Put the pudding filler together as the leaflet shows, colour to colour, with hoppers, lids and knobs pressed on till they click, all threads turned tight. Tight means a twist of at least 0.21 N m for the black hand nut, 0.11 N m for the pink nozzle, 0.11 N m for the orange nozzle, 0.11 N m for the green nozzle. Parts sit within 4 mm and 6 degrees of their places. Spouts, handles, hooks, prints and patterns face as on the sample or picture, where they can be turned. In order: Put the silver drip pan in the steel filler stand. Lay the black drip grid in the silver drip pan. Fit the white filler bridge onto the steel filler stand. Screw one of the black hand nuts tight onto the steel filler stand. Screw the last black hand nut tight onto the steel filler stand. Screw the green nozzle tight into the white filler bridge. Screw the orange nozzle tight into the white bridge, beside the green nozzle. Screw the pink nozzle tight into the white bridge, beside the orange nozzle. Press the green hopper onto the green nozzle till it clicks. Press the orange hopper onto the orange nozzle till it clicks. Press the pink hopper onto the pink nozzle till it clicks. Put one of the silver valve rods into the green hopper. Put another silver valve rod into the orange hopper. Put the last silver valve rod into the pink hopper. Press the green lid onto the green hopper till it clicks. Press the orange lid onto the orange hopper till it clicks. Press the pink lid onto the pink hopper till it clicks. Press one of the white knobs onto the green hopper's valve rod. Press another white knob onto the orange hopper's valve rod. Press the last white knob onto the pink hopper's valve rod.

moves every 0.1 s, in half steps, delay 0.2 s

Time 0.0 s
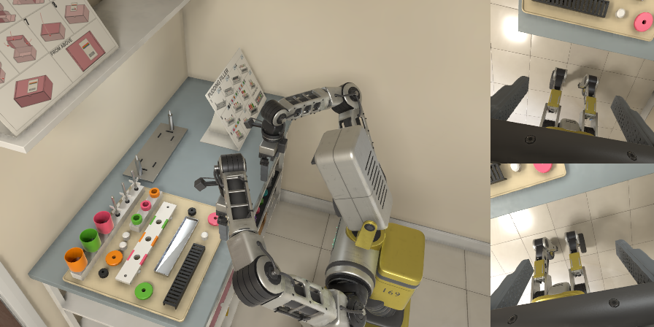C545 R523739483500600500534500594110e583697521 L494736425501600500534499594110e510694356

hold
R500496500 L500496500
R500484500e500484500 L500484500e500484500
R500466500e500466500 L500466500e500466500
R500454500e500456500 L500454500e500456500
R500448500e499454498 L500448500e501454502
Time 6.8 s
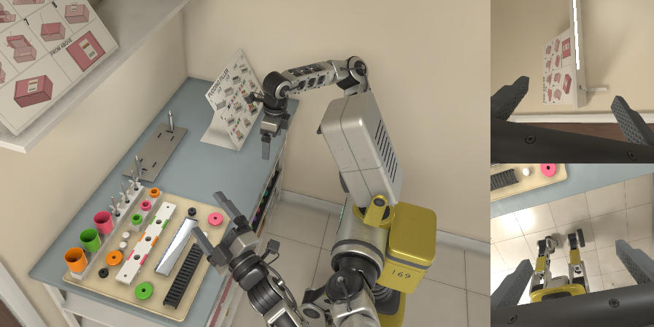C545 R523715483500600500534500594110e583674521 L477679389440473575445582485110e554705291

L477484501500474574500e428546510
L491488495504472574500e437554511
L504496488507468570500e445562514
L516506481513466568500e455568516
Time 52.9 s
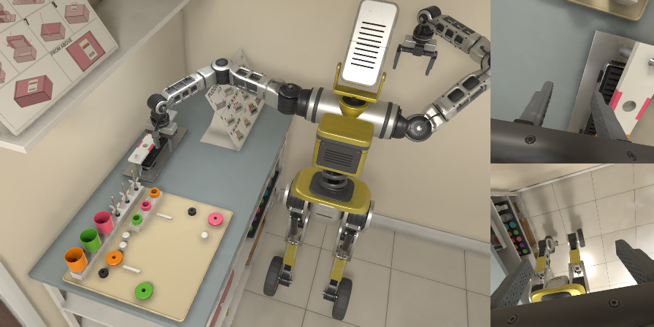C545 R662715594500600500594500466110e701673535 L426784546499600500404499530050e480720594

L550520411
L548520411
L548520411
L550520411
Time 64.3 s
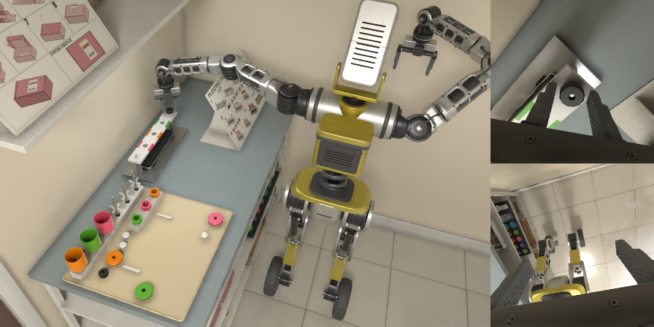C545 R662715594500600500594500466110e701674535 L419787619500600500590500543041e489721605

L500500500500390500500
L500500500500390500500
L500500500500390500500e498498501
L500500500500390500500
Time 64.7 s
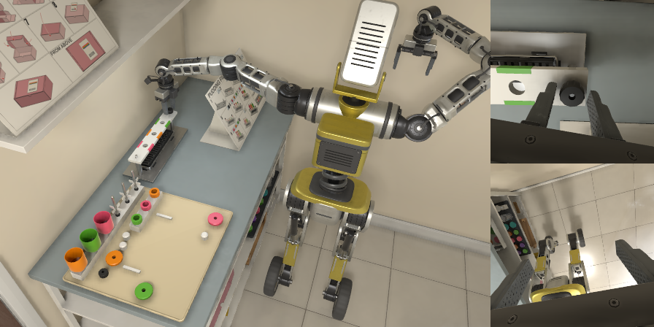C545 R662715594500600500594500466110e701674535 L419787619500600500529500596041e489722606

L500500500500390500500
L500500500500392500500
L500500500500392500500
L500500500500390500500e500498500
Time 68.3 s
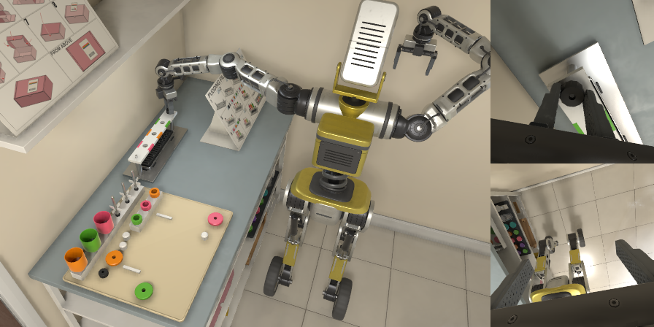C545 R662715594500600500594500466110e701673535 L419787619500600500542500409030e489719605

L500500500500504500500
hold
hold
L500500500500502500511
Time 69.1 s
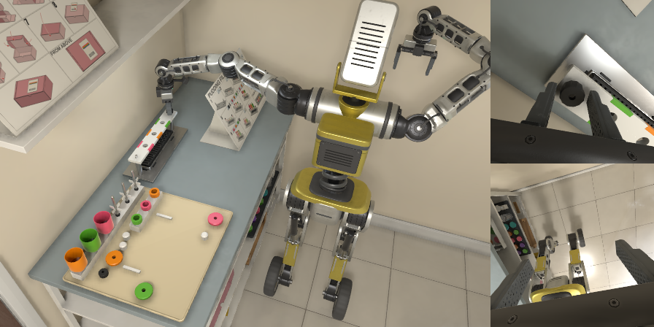C545 R662715594500600500594500466110e701673535 L419787619500600500527500404041e488719605

L500500500500390500500e501506502
L500500500500390500500
L500500500500388500500
L500500500500388500500e500502500
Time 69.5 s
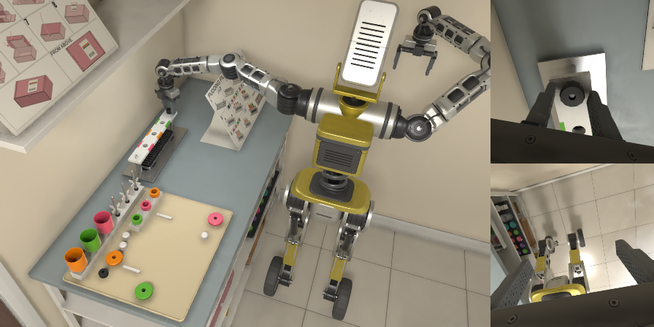C545 R662715594500600500594500466110e701673535 L419787619500600500584500445041e489720605

L500500500500390500500
L500500500500390500500
L500500500500388500500
L501500502500388500500e498502501
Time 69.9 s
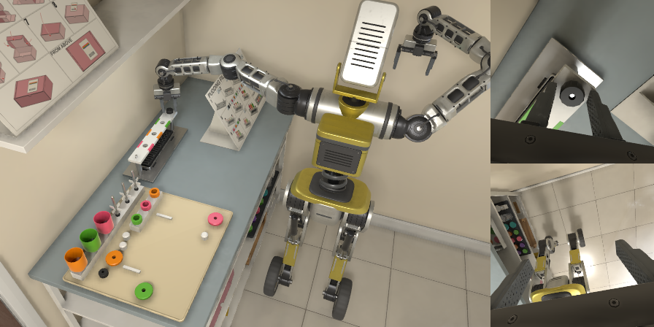C545 R662715594500600500594500466110e701674535 L419787618500600500594500535041e489721606

L500500500500388500500
L500500500502390499500
L500500500500390500500e500500500
L500500500500388500500
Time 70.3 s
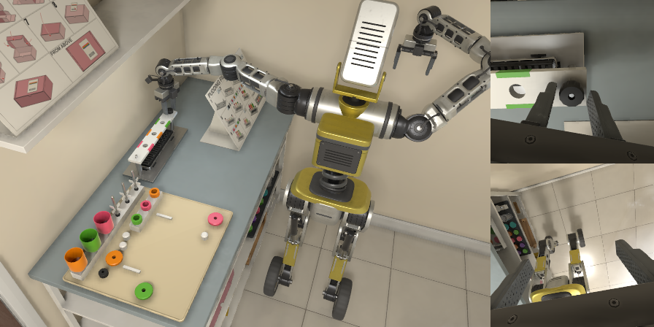C545 R662715594500600500594500466110e701673535 L419787619500600500536500593041e489722606

L500500500500388500500
L499500498500388500500
L500500500500390500500e500500500
L500500500500390500500
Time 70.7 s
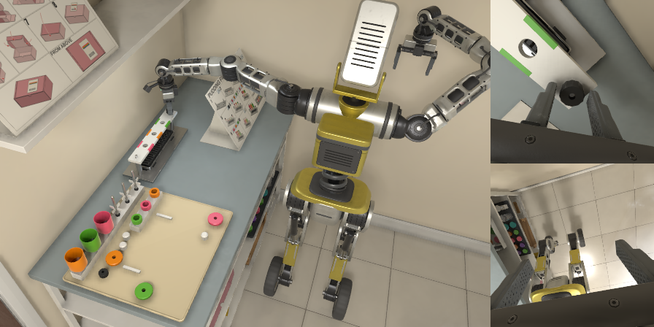C545 R662715594500600500594500466110e701673535 L419787619500600500455500589041e489723606

L500500500500388500500
L500500500500388500500
L500500500500396500460e504496500
L500500500501434502460
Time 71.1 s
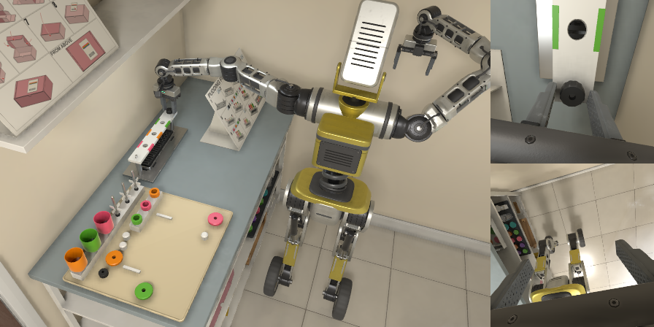C545 R662715594500600500594500466110e701673535 L419787619500600500407500536041e489723605

L500500500500482500460
L500502500500540500500
L500502500500588500500
L500502500500608500500
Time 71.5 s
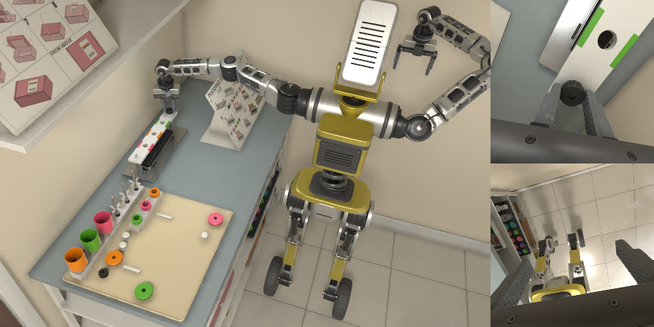C545 R662715594500600500594500466110e701673535 L419787619500600500400500502030e489723605

L500502500500612500500
L500502500500612500500e500492500
L500502500500610500500
L500502500500610500500
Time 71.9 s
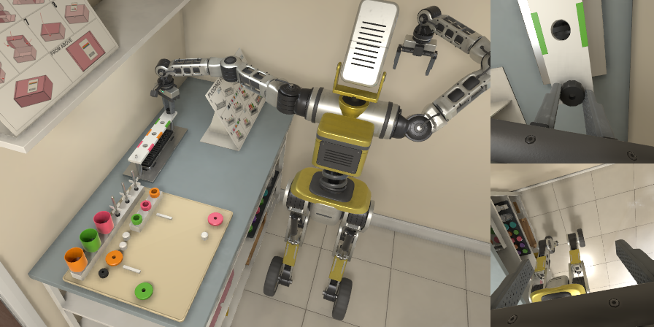C545 R662715594500600500594500466110e701673535 L419787619500600500440500580030e489723606

L500502500500612500500
L500502500500612500500
Re502500499 L500502500500612500500e499492498
L500502500500612500500
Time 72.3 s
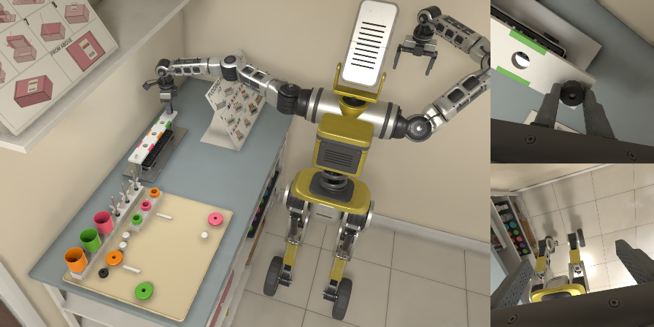C545 R662715594500600500594500466110e701673535 L419787619500600500519500598030e489723606

L500502500500612500500
L500502500500610500500
Re500500500 L500502500500610500500e497494497
L500502500500612500500
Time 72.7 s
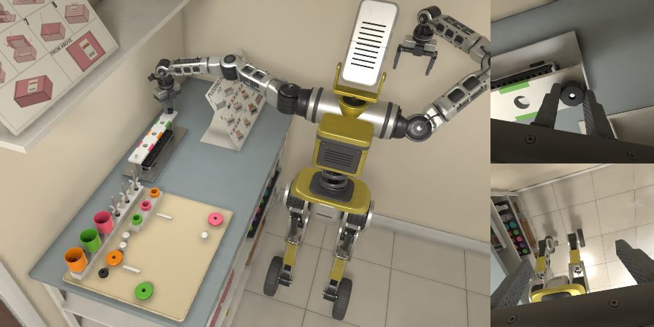C545 R662715594500600500594500466110e701673535 L419787618500600500580500560030e489721606

L500502500500612500500
L500502500500612500500
L501502502499612498500e498494494
L501502502499610498500
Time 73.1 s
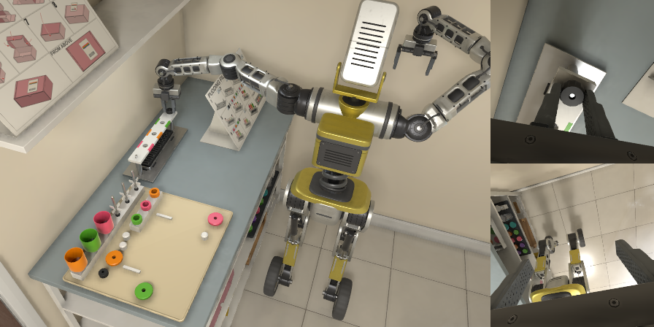C545 R662715594500600500594500466110e701673535 L419787618500600500596500471030e489720605

L500502500500610500500
L500502500500612500500
L500502500499604498512e498492494
L500502500500568500500
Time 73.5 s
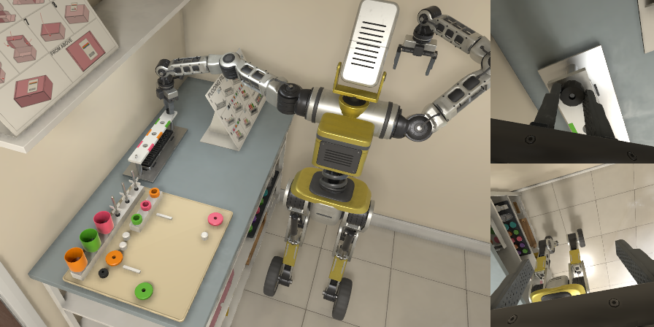C545 R662715594500600500594500466110e701673535 L419788619500600500552500415030e489719605

L500500500500520500500
L501500502500460500500
L500500500500412500500
L500500500500392500500
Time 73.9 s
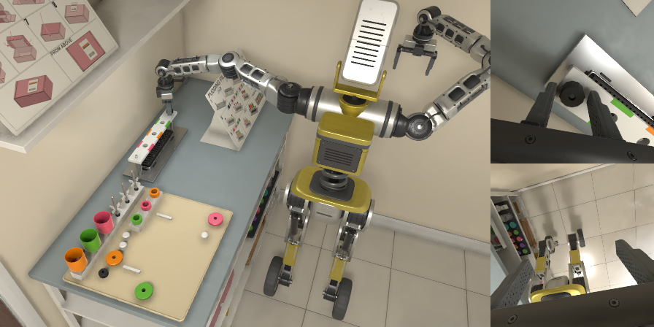C545 R662715594500600500594500466110e701672535 L419788619500600500519500402042e488718605

L500500500500388500500
L500500500500388500500
L500500500500388500500
L500500500500390500500
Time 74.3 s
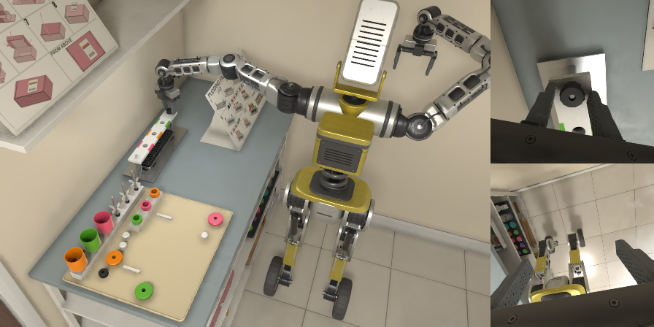C545 R662715594500600500594500466110e701673535 L419788619500600500584500446042e489720605

L500500500500390500500
L500500500500388500500
L500500500500388500500
L500500500500390500500e497490499
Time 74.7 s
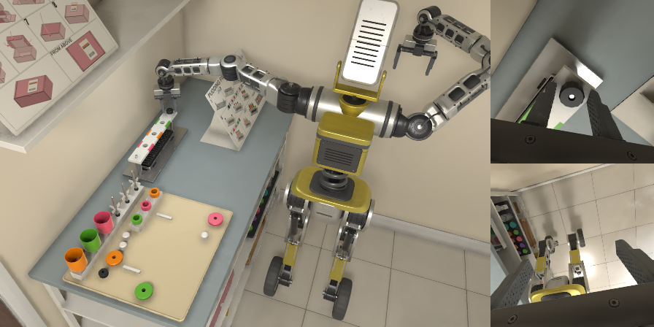C545 R662715594500600500594500466110e701673535 L419788619500600500593500536042e489723606

L500500500500390500500
L500500500500388500500
L499500498500388500500
L500500500500388500500
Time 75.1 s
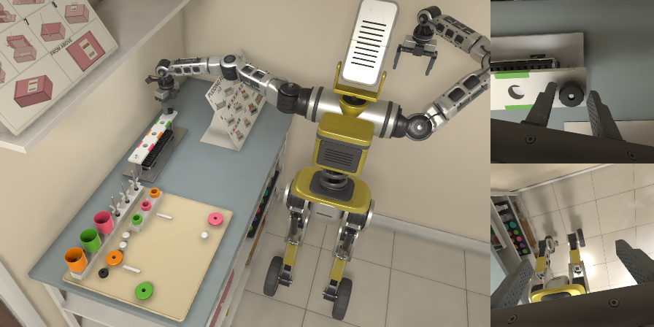C545 R662715594500600500594500466110e701673535 L419788619500600500546500589042e489722606

L500500500500388500500e500500500
L500500500500390500500
L500500500500390500500
L500500500500388500500
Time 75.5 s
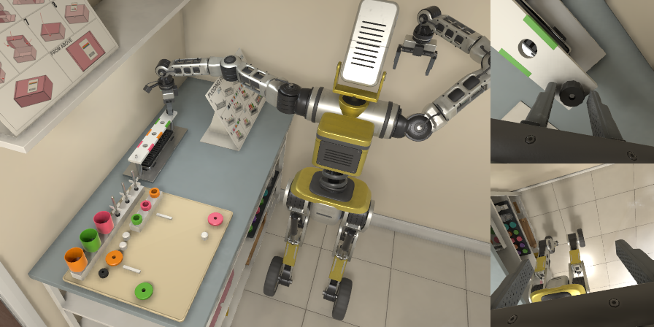C545 R662715594500600500594500466110e701673535 L419788619500600500455500589042e489723606

L500500500500396500460e500500500
L500500500500434500460
L500500500500474500460
hold
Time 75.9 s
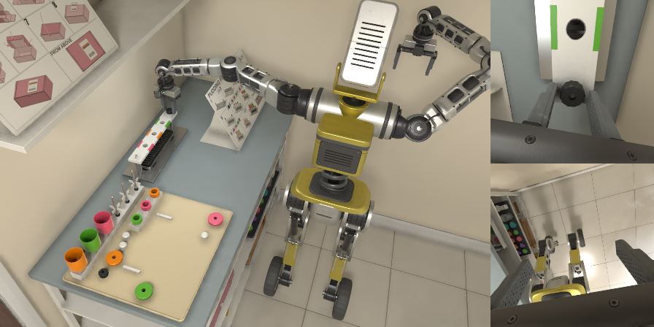C545 R662715594500600500594500466110e701674535 L419788619500600500408500539030e489723605

hold
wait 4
L500500500500546500500
L500500500500592500500
L500500500500610500500e500492500
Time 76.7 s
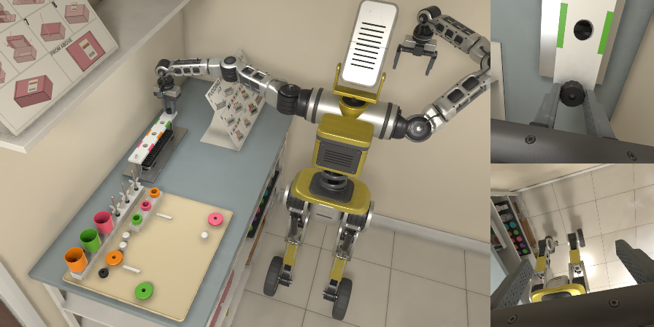C545 R662715594500600500594500466110e701674535 L419788619500600500407500537030e489723605

L500500500500610500500
L500500500502610499500
L500500500502612499500
L500500500500612500500
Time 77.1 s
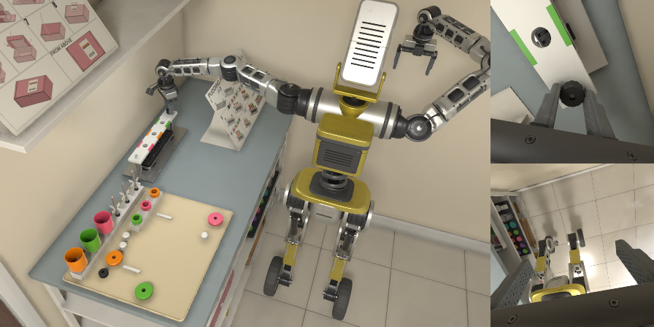C545 R662715594500600500594500466110e701673535 L419788619500600500457500590030e489723606

L500500500500612500500e498492501
L500500500500612500500
L500500500500612500500
L500500500499612498500
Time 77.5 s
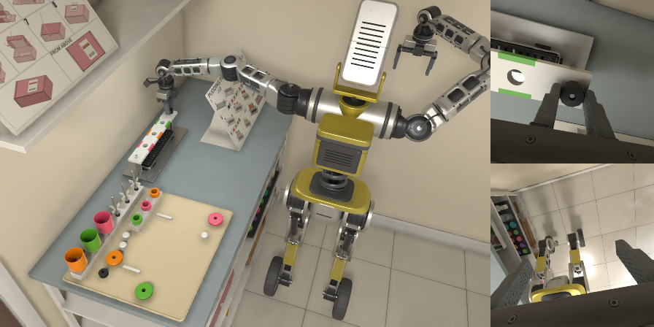C545 R662715594500600500594500466110e701673535 L419788619500600500539500592030e489722606

L500500500499610498500e497494497
L500500500500610500500
L500500500502612499500
L501500502501612497500
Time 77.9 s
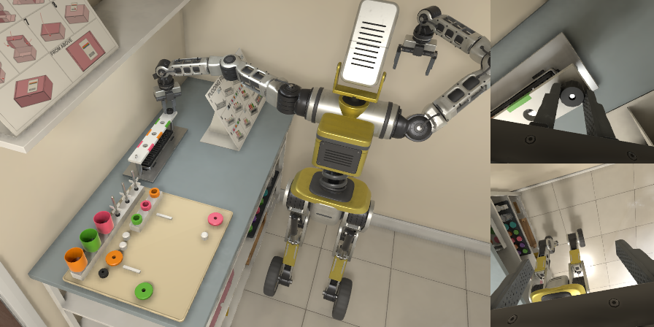C545 R662715594500600500594500466110e701673535 L419788618500600500594500533030e489721605

Re500502500 L501500502499612498500e496492495
L500500500500612500500
L500500500499612498500
L500500500499610498500
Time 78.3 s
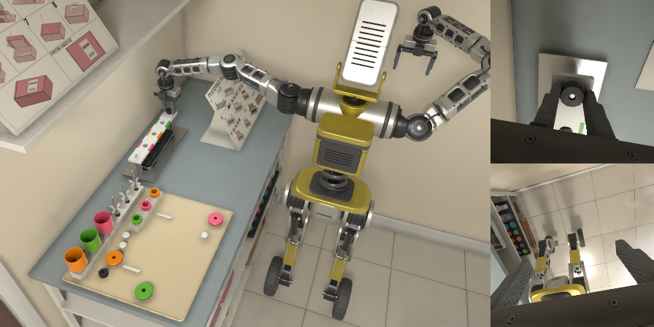C545 R662715594500600500594500466110e701673535 L419788618499600500582500443030e489720605

L500500500500604500511
L500500500500568500500e499492498
L500500500499520498500
L500500500499460498500
